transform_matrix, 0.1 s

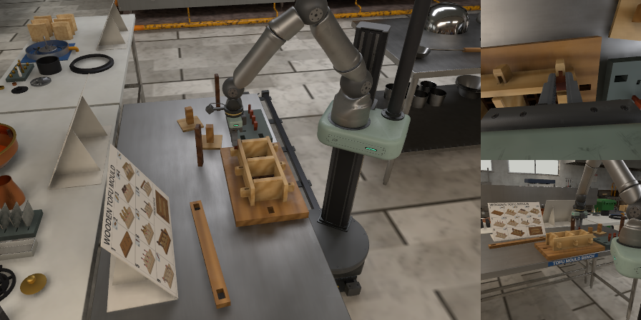R 335 -362 120, 0 0 -100, -81 -58 0, 15. Base. Camera 1421 211 969, -71 -36 -61, -45 90 -1
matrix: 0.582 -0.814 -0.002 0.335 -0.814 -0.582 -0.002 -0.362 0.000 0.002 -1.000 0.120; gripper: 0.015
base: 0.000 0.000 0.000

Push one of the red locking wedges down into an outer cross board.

matrix: 0.581 -0.814 -0.001 0.335 -0.814 -0.581 -0.002 -0.362 0.001 0.002 -1.000 0.115; gripper: 0.000
